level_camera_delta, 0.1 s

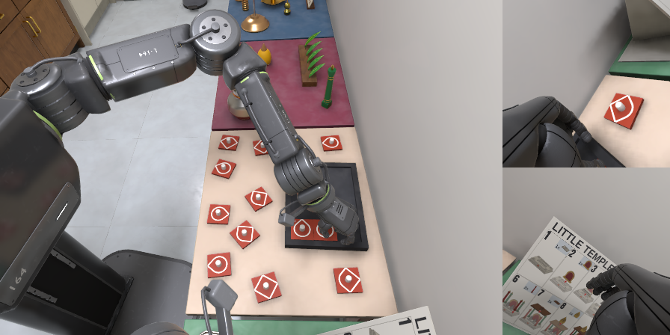R 24 426 -4, 0 100 0, 98 0 -22, 81, tips 13 -10 103, 18 89 104, 3 90 105, -11 90 102, -24 88 86. L 136 645 282, 0 100 0, -90 0 43, 14, tips 12 -21 104, 13 -58 105, 6 -36 57, -9 -35 50, -19 -34 45. Base. Camera 703, -6 80 60, 100 7 0

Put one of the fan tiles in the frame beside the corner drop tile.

R500500499500500500500 L518505441500506501501t500500500i500500500m500501502r500501503l501500504 B500500500
